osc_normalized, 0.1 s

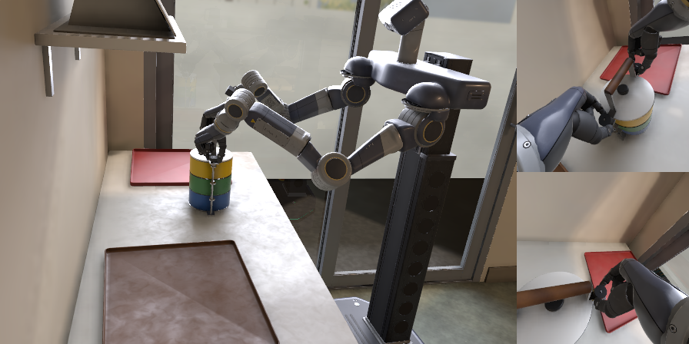R 611 -164 195, 17 20 -96, 75 -66 0, 12, tips 14 28 124, 15 65 125, 6 44 66, -10 41 58, -21 39 53. L 628 3 195, -17 -19 -97, -75 66 1, 11, tips 17 -28 125, 15 -65 125, 7 -44 66, -10 -40 59, -21 -39 53. Base. Camera 888 1340 706, -27 -89 -37, -96 26 9

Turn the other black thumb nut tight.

[0.000, 0.000, 0.000, 0.003, 0.004, 0.145, 0.73, -0.001, -0.015, 0.004, 0.001, 0.016, 0.003, 0.000, 0.000, 0.000, 0.000, 0.000, 0.000, -0.004, 0.000, 0.006, 0.000, -0.001, -0.002, 0.003, 0.000, 0.147, 0.76, -0.001, 0.016, 0.004, 0.000, -0.018, 0.003, 0.000, 0.000, 0.000, 0.000, 0.000, 0.000, 0.000, 0.000, 0.000, 0.000, 0.000, 0.000]
